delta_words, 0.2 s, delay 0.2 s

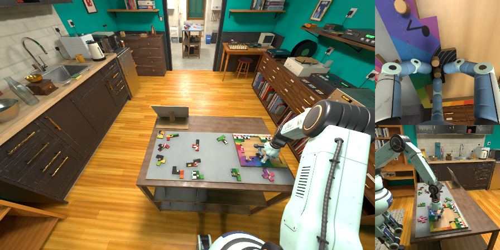R 494 734 411, 1 100 1, 65 -1 76, 25, tips 0 -20 132, 18 10 132, -17 10 132. Base. Camera 1563, 0 72 70, 100 0 0

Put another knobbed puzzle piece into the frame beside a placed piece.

R left 3 up 23 near 2 ccw 1 open 2t500499500i501500500m499501500 B500500500
